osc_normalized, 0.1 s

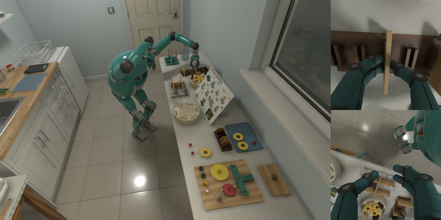R 328 -12 282, -1 -1 -100, -92 40 1, 30, tips 0 -24 146, 12 23 147, -12 22 146. L 448 512 54, 0 0 -100, -67 -75 0, 6, tips 0 14 146, 12 -10 147, -12 -10 147. Base. Camera 1329 -1064 1110, -48 56 -68, 80 60 -7

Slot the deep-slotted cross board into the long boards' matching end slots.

[0.000, 0.000, 0.000, 0.000, 0.000, 0.000, 0.53, 0.000, 0.000, 0.000, 0.000, 0.000, 0.000, 0.000, 0.000, 0.000, 0.000, 0.000, 0.029, 0.000, 0.000, 0.000, 0.99, 0.000, -0.078, -0.039, 0.000, 0.062, -0.027, 0.000, 0.048, -0.024, 0.000, 0.000, 0.000]
